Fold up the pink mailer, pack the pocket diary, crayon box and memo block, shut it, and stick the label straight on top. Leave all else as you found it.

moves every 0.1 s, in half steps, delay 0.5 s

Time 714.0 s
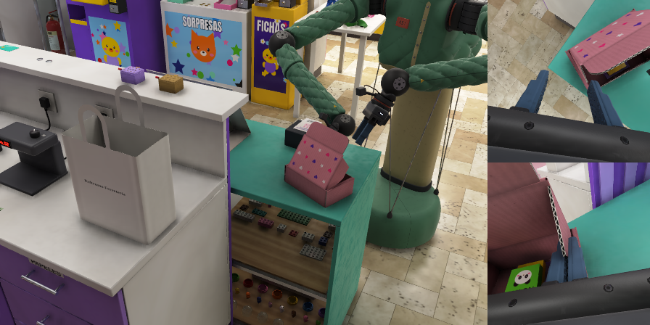C532 R552729625422526443441502581002e543669764 L589694589452586481513528595054e739626615

L450498530490530479500e404500517
L452500528490530479500e402494521
L449498528492530480500
L453500530492530480500
L472510534493526482500
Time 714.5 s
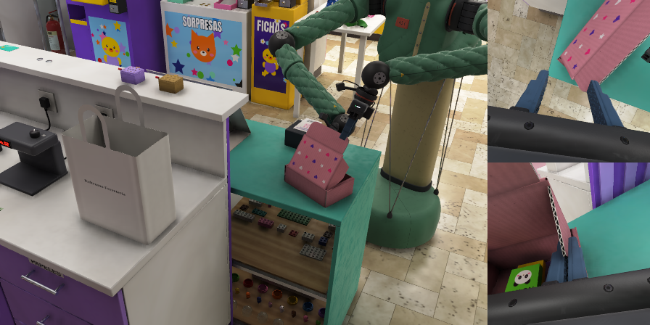C532 R552729625422526443441502581002e543669763 L578693594465593487545529585054e721623617

L491520540494522486500
L517530540497512492500
L532536535e503518497
L531542526
L520548517500500500500
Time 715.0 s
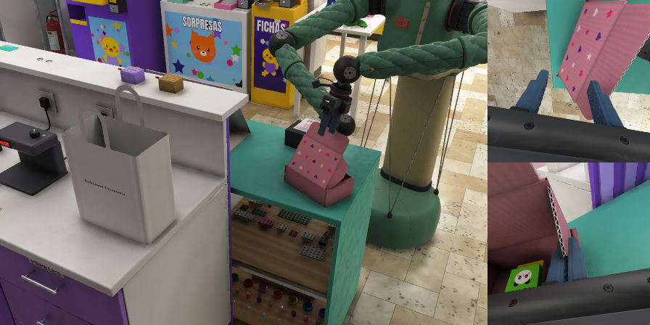C532 R552729625422526443441502581002e543669763 L565694602480597488573523564054e702621621

L508552509
L499548501
L490542496
L486536491e462530510
L483530489
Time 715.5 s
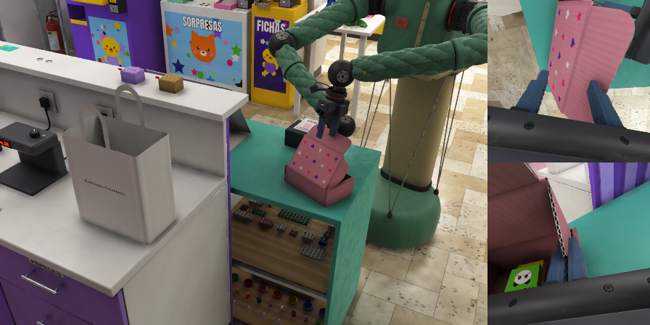C532 R552729625422525443441502581002e543669763 L570703610483598487577521560053e704624620

L483522489499500501484
L490518493
R501498501500500500514 L496512499
R503498503
hold
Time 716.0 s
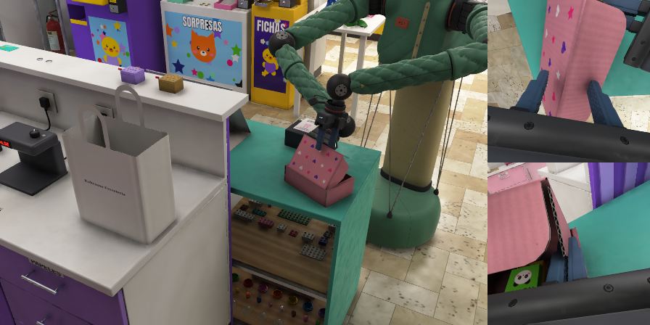C532 R552729625422525443441502581002e543669763 L568714608484598488578520560054e700629621

hold
R504494507
R527488527500500497500e499500504
R547484547501498496500e494498508
R527502552507496493500
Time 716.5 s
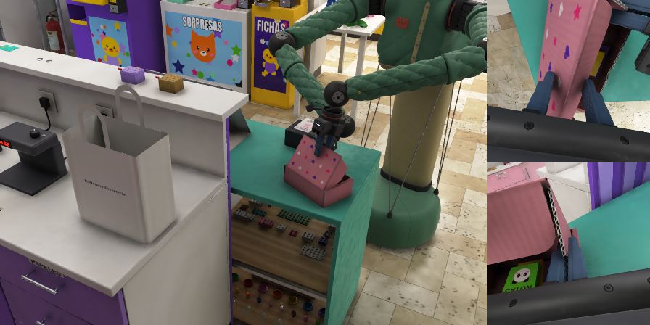C532 R552729625422525443442501581016e543669763 L567717607483598487578521559038e699631621

R497526548513494490500 L500500503
R486532531510496493500
R493526513 L500502503
R501512501 L507510507496500507500
L511518511491500511500
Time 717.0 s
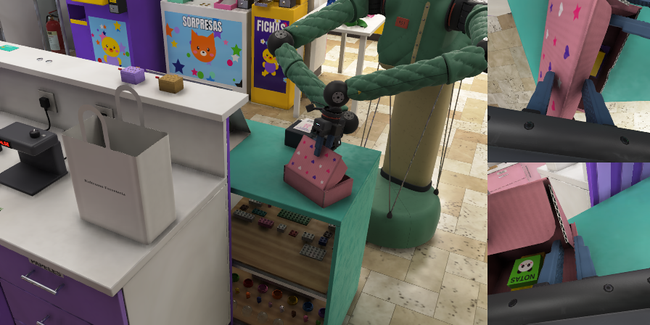C532 R558728631423528443441502580016e540668767 L567717607483598487578521559038e699630621

L514524511490500513500
L511526511491498511500
L510526510491498511500
L508524509491500511500
L508524509493500510500
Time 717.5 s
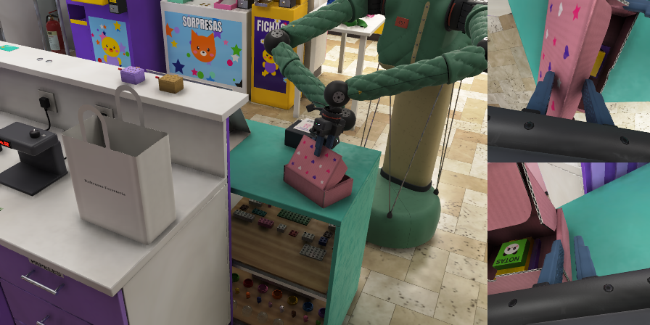C532 R556733636425533442439500579016e539670771 L568718608480597485577525559039e702631620

L507522507493500510500e504518499
L507520507494500508500e497518500
L507518507e493516501
L508516509501500499500
L508510509506500494513
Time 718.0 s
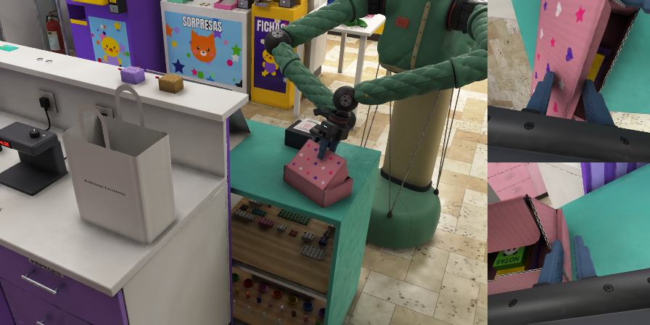C532 R556733636425533442439500579016e539670771 L570724610470592476573538556039e708634619

L517508517511500486500
L525506523516500479527
L524506521517500477500
L517508514517500477500
L510514510517500477500
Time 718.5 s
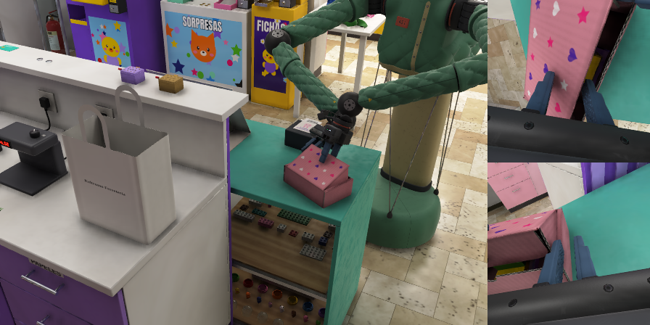C532 R556733636425533442439500579016e539670771 L572729611467591475572542555039e710635618

L504518507516500482500
L501518504510500487500
L500516503506500492503
L500514503503500494500e467516510
L501514501501498496500
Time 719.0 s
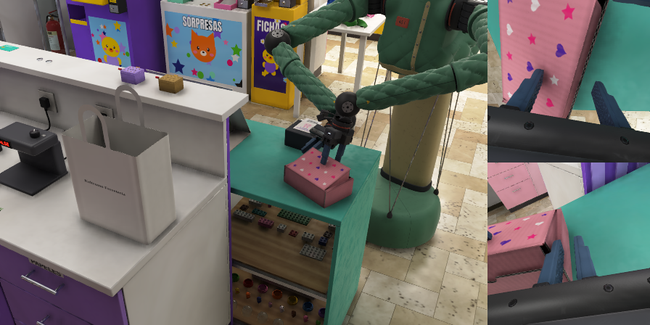C532 R556733636425533442439500579016e539670771 L577731615483598487578521559066e706636619

hold
L501502501501500499500
hold
hold
hold
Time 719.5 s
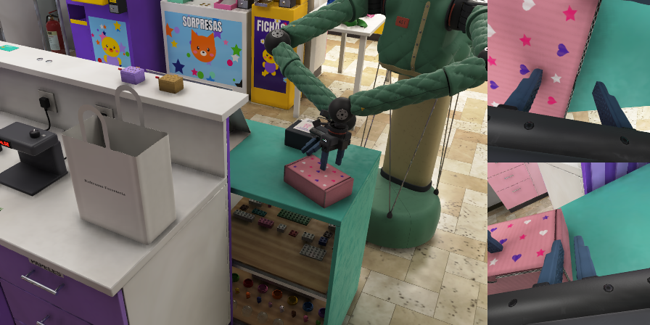C532 R556733636425533442439501579016e539670771 L578737615493600494579510561069e701638621

hold
R491476508504500493540e491482506 L501480507499500501471
R480450517509498486540e477462523 L500460514497502506500
R462444530510494479540e466458548 L501448521496502507500
R446464545513492473540e460464571 L503450531496502507500
R438478548514490469520e463466573 L503460554493502510500
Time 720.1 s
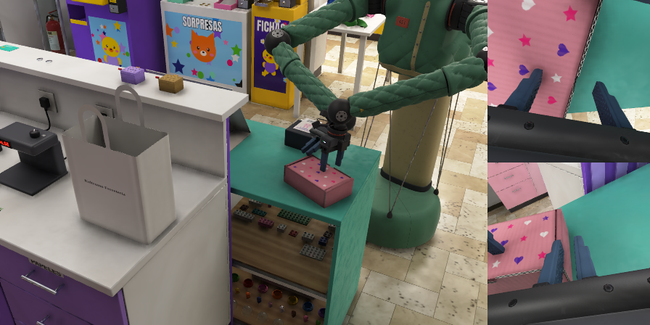C532 R556733636425533442439501579016e539670771 L578737615493600495579509561069e701638621

R438484542513490468500e469468568 L503472576493502513500
R446484531514490469500 L505486593493502513500
R456484521516492468500 L504492598493502513500
R467480507516494468500 L504490600491504514500e484498504
R479480499517494469500 L505490602491504514500e480496506
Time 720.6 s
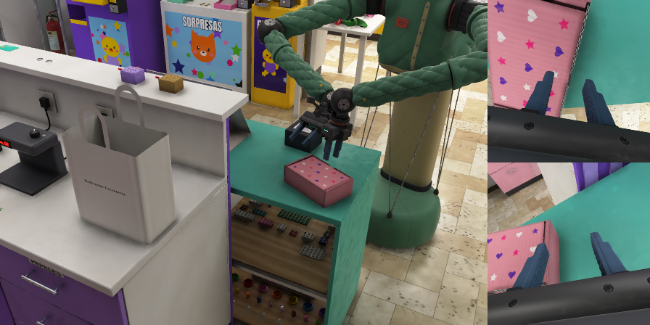C532 R545724644437553443435506576059e529658786 L578726622486599491579517559040e706632619

R493474484518494470500 L505488605493504516500e476500507
R506476477518496470500 L507490600493504516500e477512506
R520476472518496470500 L505488599491504517500e473514507
R531478472518496470500 L505488602490504518500
R551484472518498470500 L504486600490504518500
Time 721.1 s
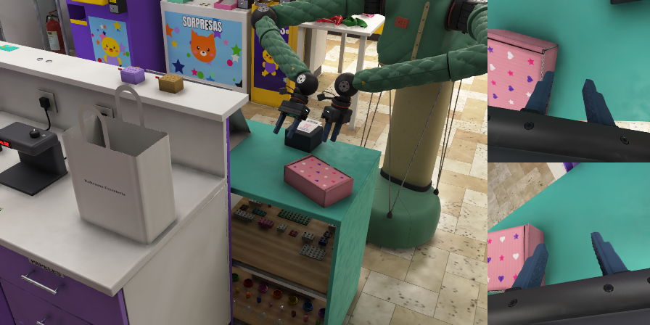C532 R534720648461576448433515573059e525649796 L579723649473595483577532555040e707628619

R562482472518500470500e527506431 L505484599489502517500
R576484472518500470500e531508424 L505484602489504517500
R584484471520498469500e536516422 L505484605491504517500
R586486471518498468500e537524427 L505484605491504517500
R578488473516498470500e536524434 L504484595491504517500
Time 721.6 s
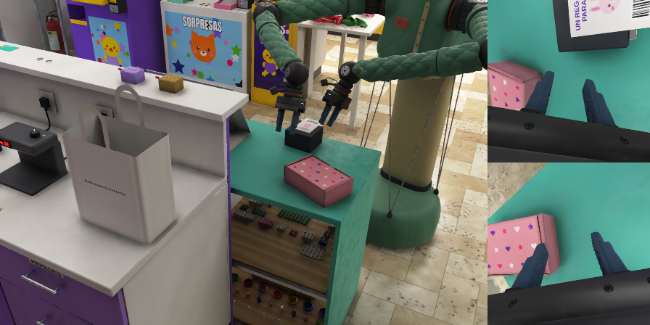C532 R540715641486591462436521574059e528645786 L579721676457587477573548549040e701630621

R545492486509498483500e526522452 L503488557494502511500
R518494496 L503494523
L501498504
R501496501500500500500
hold
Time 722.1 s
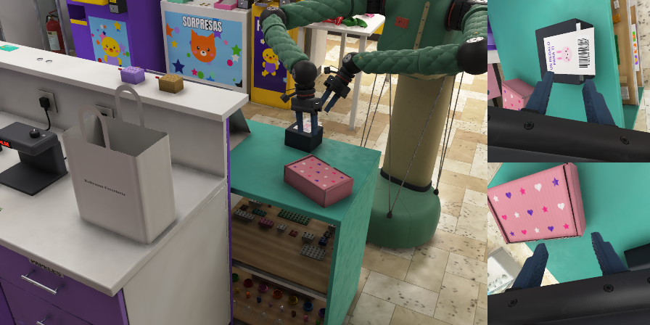C532 R561711633513597478441526577059e535646771 L580717702443577471565563542040e686634626

hold
L503498500
L504498499
L504498499
hold
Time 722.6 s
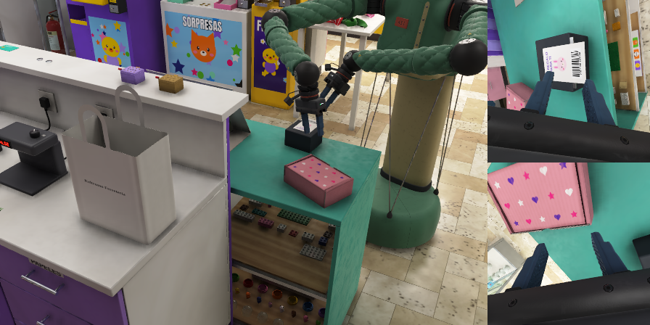C532 R563711632516597479442526577059e536647769 L581716705442576470564565541040e685635627

hold
L503512503491500514486
L504524504483500528500
L507528504482498532500
L507526504480498534500e493560507
L506528506480498534500e490560510
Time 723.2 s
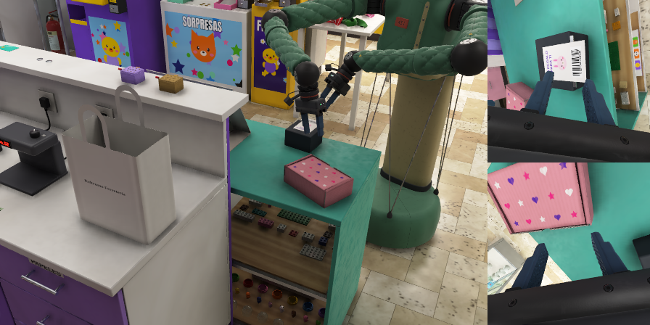C532 R563711632516597479442526577059e536647769 L581717705442576470564565541040e685635627

L506526506480498534500e489558511
L504528504482498532500
L500526503482500532500
L490524496482500532500
L480522489480498531500e483544517
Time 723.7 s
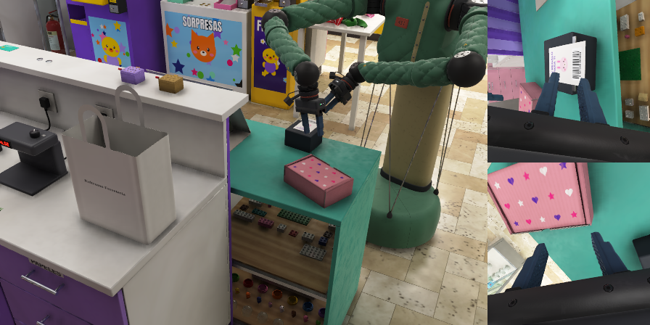C532 R563711632516597479442526577059e536647769 L582723705426554460545584530026e683649628

L469518480484498524500e482528516
L463510477490500518500e487514510
L477502486496500510500e494508506
L494498497e497504503
Le503506500
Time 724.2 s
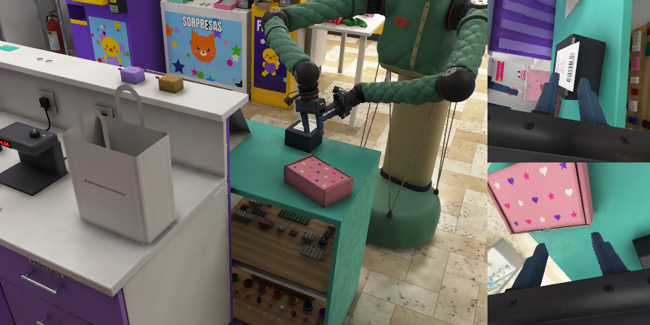C532 R563711632516597479442526577059e536647769 L580731705415522453517597515026e679664633

L503498500500500500474
L503498500
hold
hold
hold
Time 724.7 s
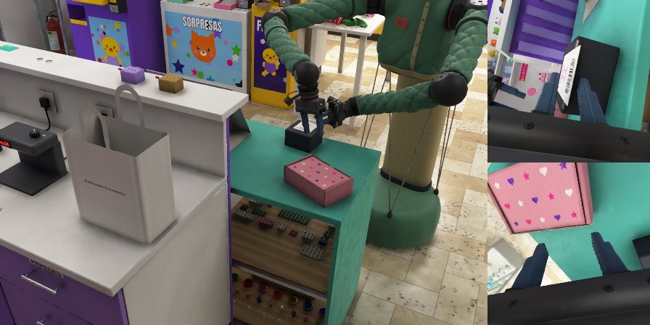C532 R563711632516597479442526577059e536647769 L574733701413509451506599509026e677666634

hold
L501494501
L503478503503500497500
L506454506504500496500e507472490
L508430511506500497500e506460489
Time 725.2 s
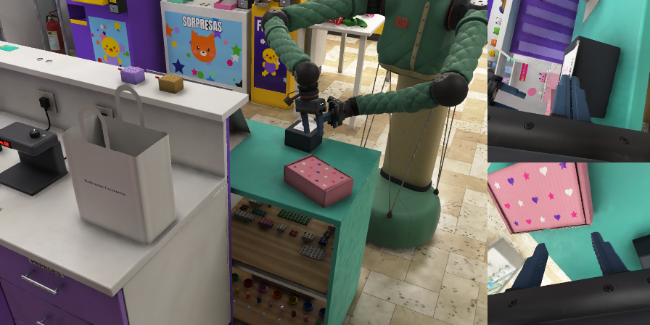C532 R563711632516597479442526577059e536647769 L575733701413509451506599509000e678666634

L508420514e504458490
L508444511e504474493
hold
hold
hold
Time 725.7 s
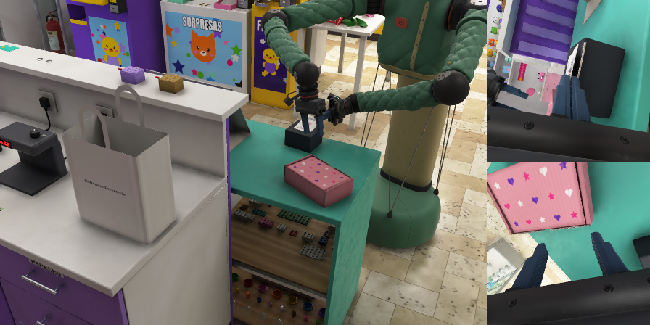C532 R563711632516597479442526577059e536647769 L575725702414512451508599511000e679661632

R503496500500500500463 L502502459501504499500
L503504415503508497500e572462459
L507506394503508497500e585456455
L507506394504508496500e584462462
L506508395504508496500e584466465
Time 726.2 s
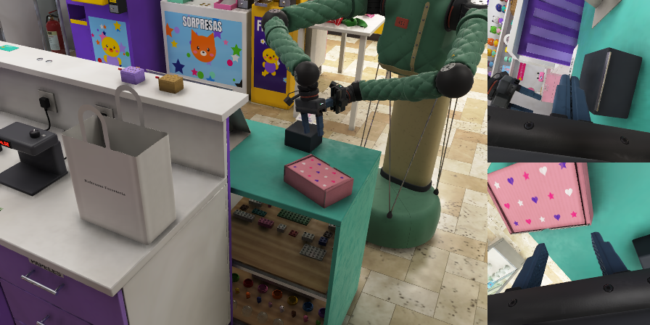C532 R563711632516597479442526577059e536647769 L576718703414513451508599512000e679657632

L505504397503508497500e576468472
L507506397503508497500e575476476
L506502401503508497500e581496479
R501498504 L503498398503508497500e586514482
L499494397503508497500e574504486
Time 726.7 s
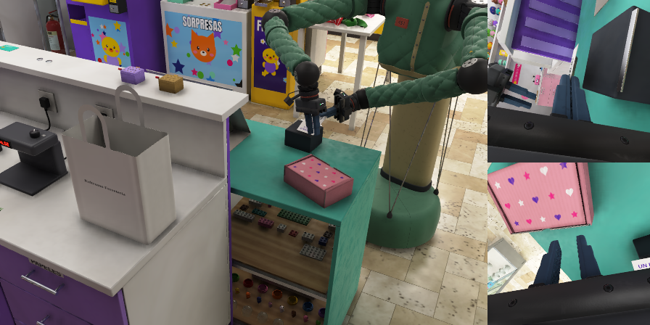C532 R563711632516597479442526577022e536647769 L577720677411517458512598514000e699647622

L496492402503510497500e551492492
R497498497501500501500 L490484400503510497500e541480493
R487512470507500507500 L488480402503510497500e530482496
R476524439513500510500 L485478402504510496500e523486497
R476534425516500513500 L486496407504514493500e518504499
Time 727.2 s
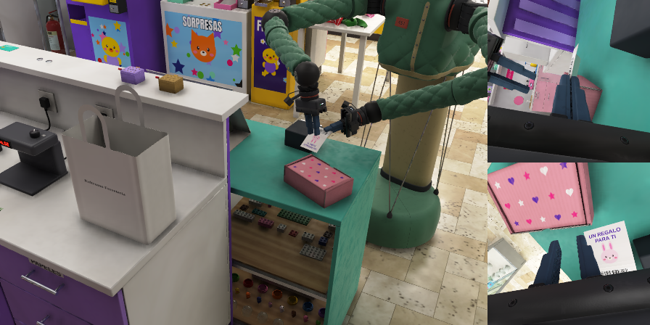C532 R563711632516597479442526577022e536647769 L577721652409520464515598516000e722644616

R473536422517500514500 L485510417504516493500e511530500
R472530424517500514500 L492524452504512496500e501542501
R475534432516500513500 L499538487e492548503
R480552452510500510500 L500546506
R487564473506500509500 L499540507
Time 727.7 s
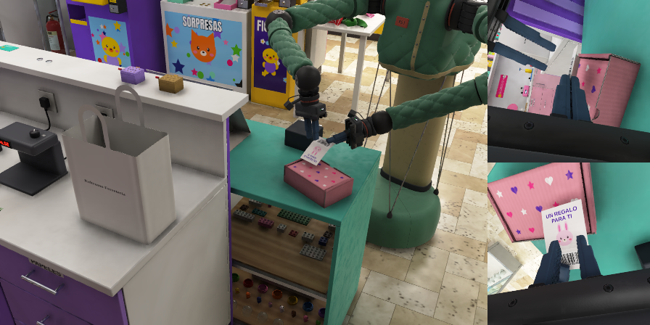C532 R560715623511598486441518578022e545647754 L574718625406524474520596517000e732639615

R493554493 L497522506
R499534501 L499506504
R499518504
R503516506
R501508504
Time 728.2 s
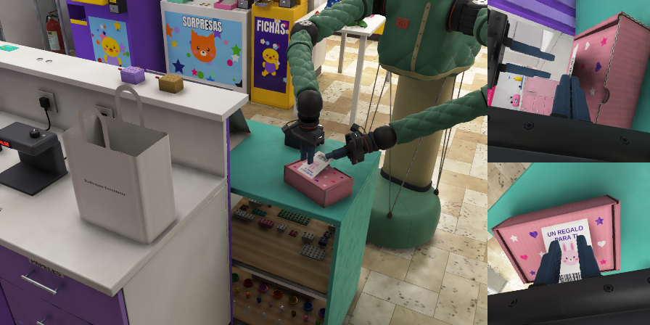C532 R553729604501600500439501580022e568653730 L573729615405527481523595518000e733648615

R501510504
hold
hold
L501498501500500500510
hold
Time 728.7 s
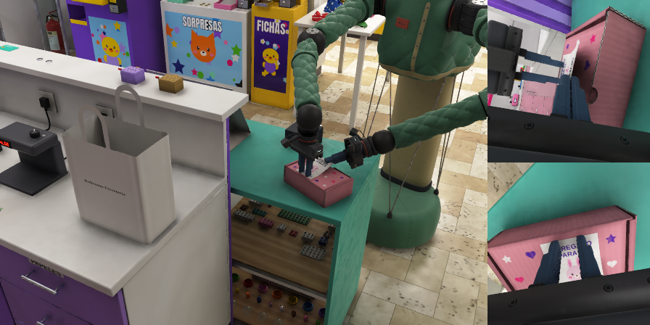C532 R553735604500600500439500579022e570656729 L573730615405527481523596518000e733650615

hold
hold
L511496511499500499500
L528496526499500496500
L538502538497502486500e497458497
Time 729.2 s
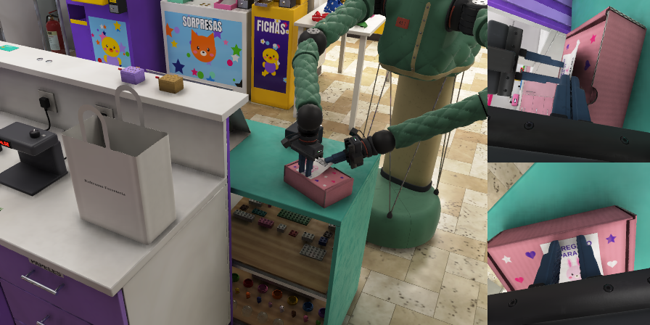C532 R553735604500600500439500580022e571656728 L573730615405527481523596518002e733650615

Re538522476 L531512540493506473500e460420500
Re538524476 L514528528492506466500e431414504
Re538512473 L496548513493504462500e409434514
R507510510503500497500 L490546504494502469500e419460513
R517510517504500496500 L493520501499500484500e452488508
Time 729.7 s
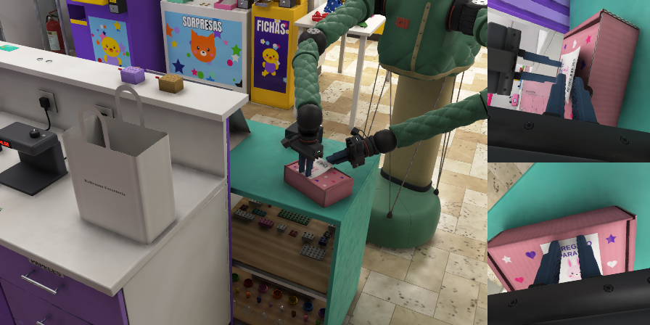C532 R553735604500600500439500580022e571656728 L577731618406529481526595518010e735645615

R528510523506500492500 L499504499500500494500e483504503
R532510527506500492500
R534510528507500490500
R532510527507500490500
R532510527507500490500
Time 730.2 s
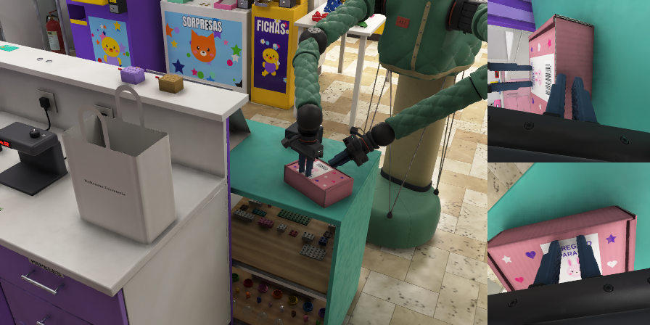C532 R554735604500600500439500580022e570655729 L579740623416552482551586511010e720629616

R532508527507500490500
R532510527509500489500
R532510527507500490500
R532510527507500490500
R531508526507500490500e518518487
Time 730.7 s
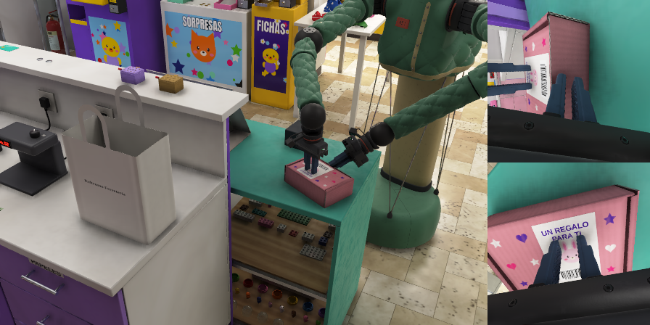C532 R560735609506600505440500580022e566656732 L579740623417553482552585511010e720629616

R531508526507500490500e517516489
R532508527507500490500
R527508524507500490500
R517508514
hold
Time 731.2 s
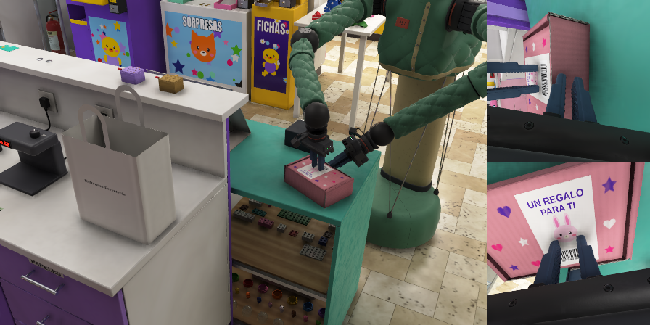C532 R567735614513599510440500580023e563657735 L579740623417553482552585511010e720628616

R506508506
hold
R504488507 L513482507500500500530e514510497
R501450510500500500500 L538454516e557504492
R493420521493500501537 L562430514e579492492
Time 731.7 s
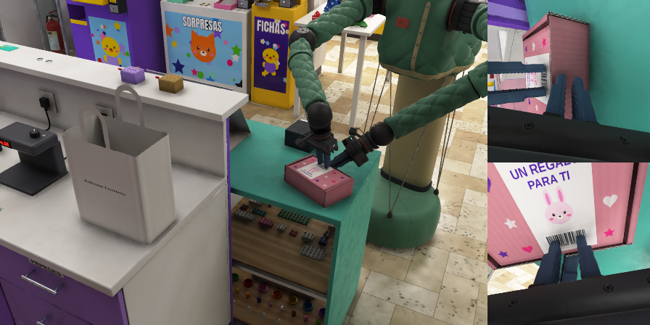C532 R572735618518597513440500580023e562658737 L579740623417553482552585511010e720628616

R483414542484500504500 L572420502e595486493
R473430561479502504500 L572422490
R467440564477502506500 L569428485e582476503
R464448566476502507500 L554448486e568490503
R467448564475502506500 L527476493
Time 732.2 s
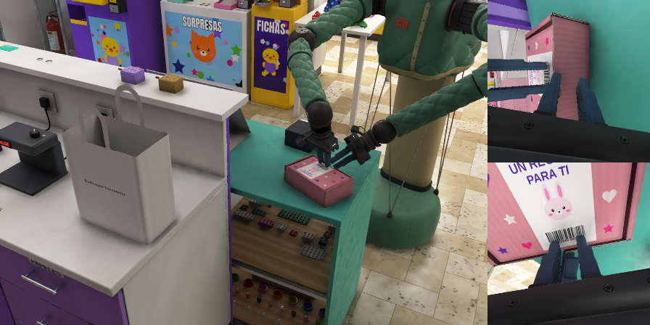C532 R572729619518598513440500580022e557653740 L584735624417553482552585512040e731626615

R474458551480502503500
R487480527
R499494507499500501500
hold
R503496503500500500500
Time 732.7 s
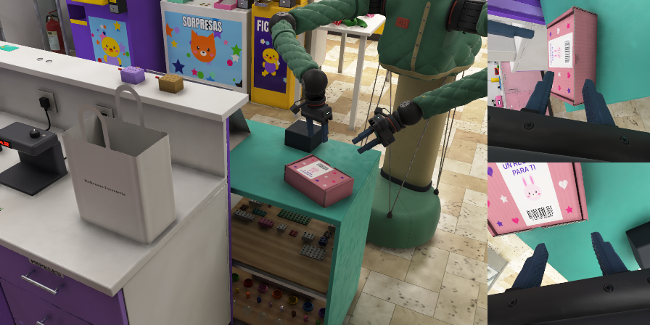C532 R564711636511599490440515579059e537645767 L601717621417553482552585511040e753620616

hold
hold
R499496507 L497494506
R499496507 L497494506
hold
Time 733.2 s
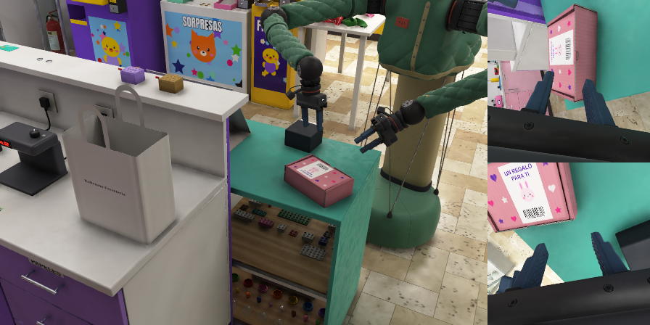C532 R563709639510599486440517579059e534645772 L601718621417553483552585511040e753620616

hold
L501496504
hold
hold
hold
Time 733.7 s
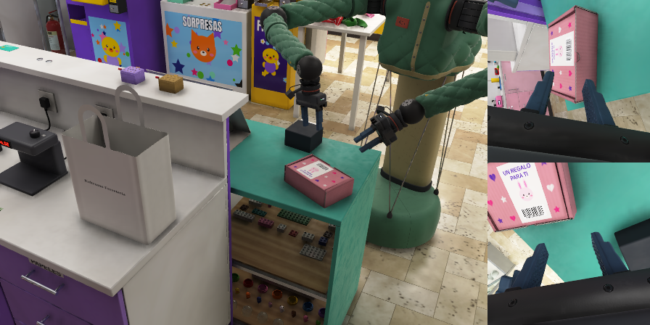C532 R562708640510599486441517579059e534645773 L601717621417553482552585511040e753620616

hold
hold
hold
hold
hold
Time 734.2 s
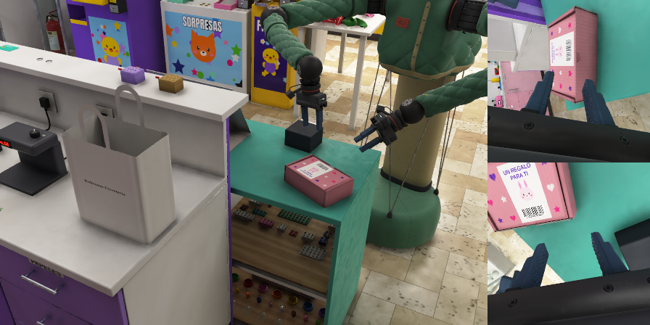C532 R562708640510599486441517579059e534645772 L601717622417553482552585511040e753620616

hold
hold
hold
hold
hold
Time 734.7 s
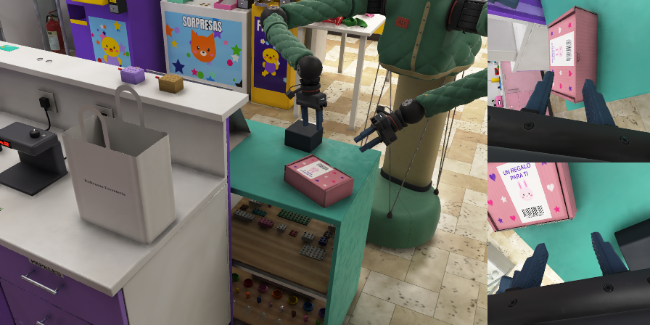C532 R562708640510599486441517579059e534645772 L601717621417553482552585511040e753620616

done
